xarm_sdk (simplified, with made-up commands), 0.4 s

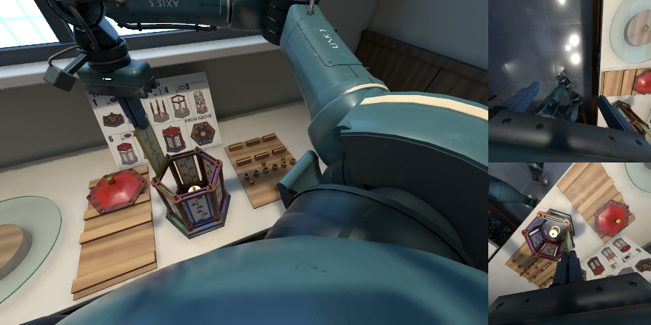R 476 -174 1120, 1 -1 -100, 84 54 1, 3. L 299 332 1200, -1 0 -100, 70 -71 0, 110. Base. Head -49 48. Camera 81 -60 1372, 44 -51 -74, -76 -66 0
right.set_servo_cartesian([476.0, -174.1, 1120.3, 179.7, 0.8, 122.8])
right.set_gripper_position(22)
left.set_servo_cartesian([299.3, 332.0, 1199.7, -179.9, 0.4, 44.5])
left.set_gripper_position(850)
base.move(0.0, 0.0, 0.0)
head.move(-49.1, 47.7)

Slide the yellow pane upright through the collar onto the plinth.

right.set_servo_cartesian([475.1, -175.0, 1048.1, 179.8, 0.8, 122.8])
right.set_gripper_position(0)
left.set_servo_cartesian([299.4, 331.9, 1199.7, -179.9, 0.4, 44.5])
base.move(-0.1, 0.1, 0.0)
head.move(-49.0, 47.7)
